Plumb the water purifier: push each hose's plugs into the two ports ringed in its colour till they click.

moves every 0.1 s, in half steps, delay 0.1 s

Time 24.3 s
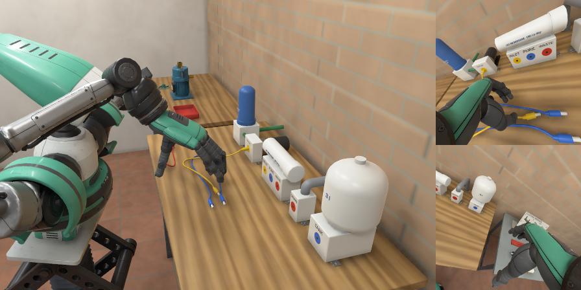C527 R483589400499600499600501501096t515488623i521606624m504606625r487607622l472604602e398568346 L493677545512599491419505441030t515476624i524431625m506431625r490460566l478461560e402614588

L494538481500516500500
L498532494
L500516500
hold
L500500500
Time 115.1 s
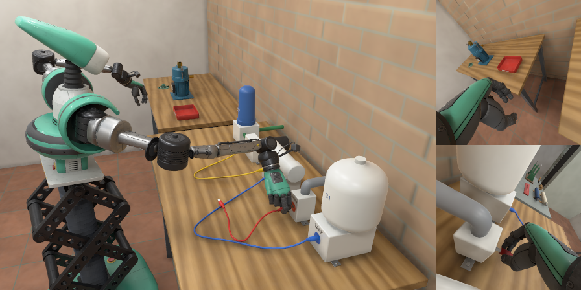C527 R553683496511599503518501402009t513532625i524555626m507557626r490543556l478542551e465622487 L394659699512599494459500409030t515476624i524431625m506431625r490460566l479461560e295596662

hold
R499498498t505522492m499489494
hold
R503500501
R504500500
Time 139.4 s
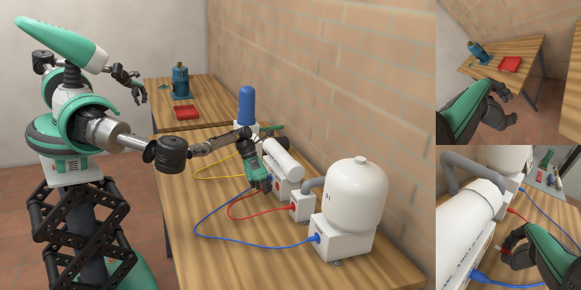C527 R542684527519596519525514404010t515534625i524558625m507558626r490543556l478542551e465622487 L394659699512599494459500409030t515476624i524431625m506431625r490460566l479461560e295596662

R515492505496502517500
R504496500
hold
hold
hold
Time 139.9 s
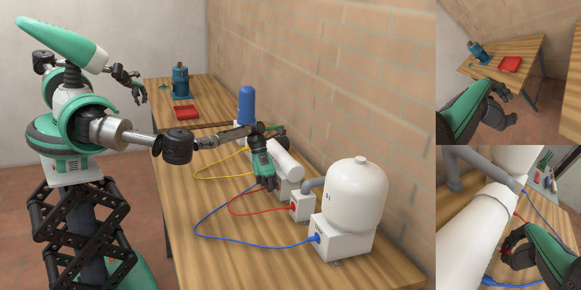C527 R544683528509598517523514404010t515534625i524558625m507558626r490543556l478542551e467622492 L394659699512599494459500409030t515476624i524431625m506431625r490460566l479461560e295596662

R503500501
R505500502
R508500503
R508500503
hold
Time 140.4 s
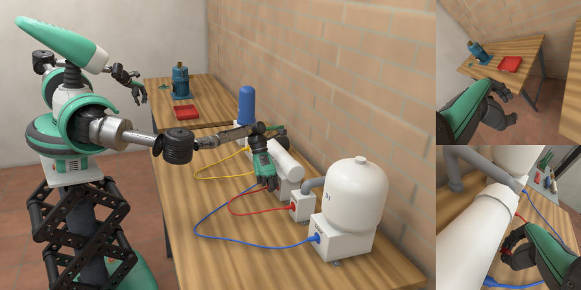C527 R545683528509598517523514404009t515534625i524558625m507558626r490543556l478542551e467622494 L394659699512599494459500409030t515476624i524431625m506431625r490460566l479461560e295596662

R505498502500500500500i499492497m498487494
hold
hold
R497500499
R493498499
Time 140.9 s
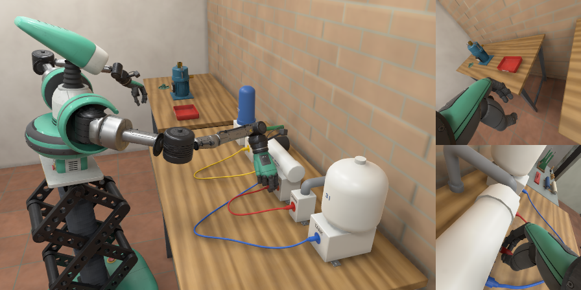C527 R545683528509598517523514404009t514534625i524558625m506558626r490543556l478542551e467622494 L394659699513599494459500409030t515476624i524431625m506431625r490460566l479461560e295596662

R493498499
hold
R500498500
hold
R505498502
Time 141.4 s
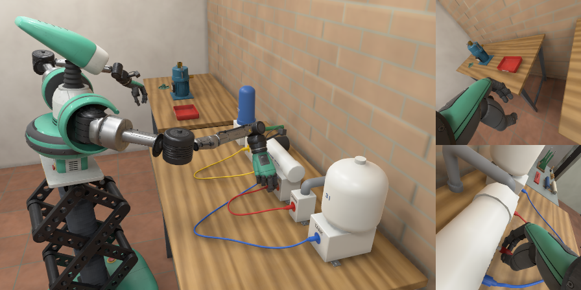C527 R545683528509598517523514404009t515534625i524558625m506558626r490543556l478542551e467622493 L394659699512599494459500409030t515476624i524431625m506431625r490460566l479461560e295596662

R508498503
hold
hold
hold
hold
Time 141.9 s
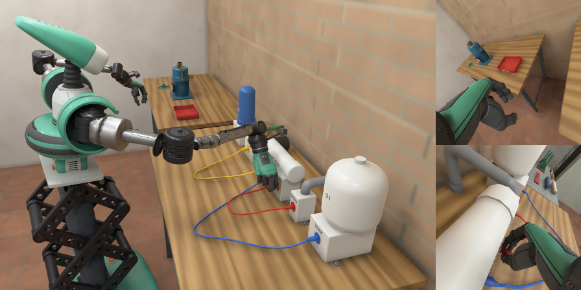C527 R545682528509598517523514404009t515534625i524558625m506558626r490543556l478542551e467622494 L394659699512599494459500409030t515476624i524431625m506431625r490460566l479461560e295596662

R497500499
R492500497
hold
R498500501
R501500502
R503500501
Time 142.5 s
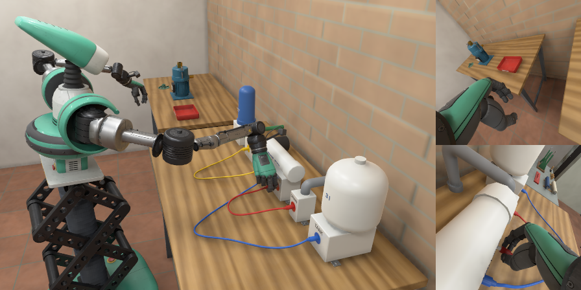C527 R545683528509598517523514404009t515534625i524558625m506558626r490543556l478542551e467622493 L394659699512599494459500409030t515476624i524431625m506431625r490460566l479461560e295596662

R505500502
R508498503
hold
Rt505522492i498492497m500487493
hold
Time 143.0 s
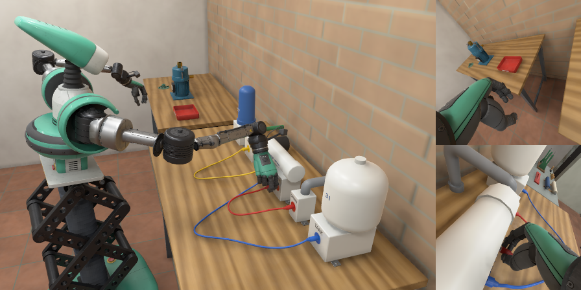C527 R545683528509598517523514404009t514534625i524558625m506558626r490543556l478542551e467622494 L394659699512599494459500409030t515476624i524431625m506431625r490460566l479461560e295596662

hold
R490502497503502490500
R475504493503504481500
R468506489504504479500
R468504491506502478500
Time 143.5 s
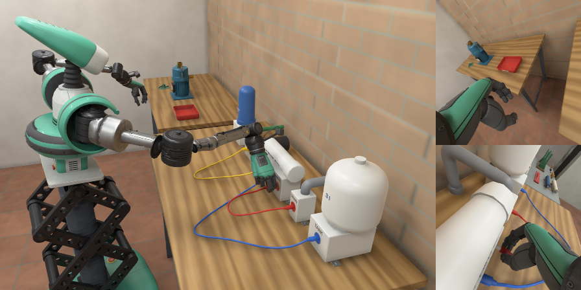C527 R542683527518597518523513404009t516534625i524558625m508558625r490543556l478542551e464623486 L394659699512599494459500409030t515476624i524431625m506431625r490460566l479461560e295596662

R474504493506502483500
R481504497504502490500
R491502499
hold
hold
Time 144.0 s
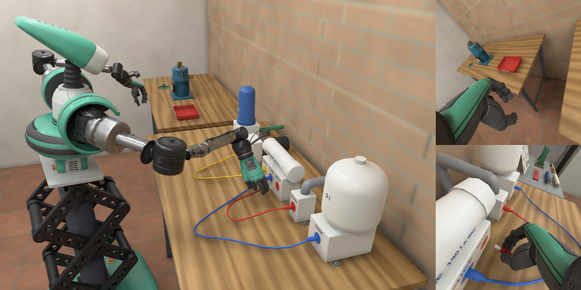C527 R538684526529593521523514404009t516534625i524558625m508558625r490543556l478542551e462623479 L394659699512599494459500409030t515476624i524431625m506431625r490460566l479461560e295596662

hold
hold
hold
R500498500499500498500
hold
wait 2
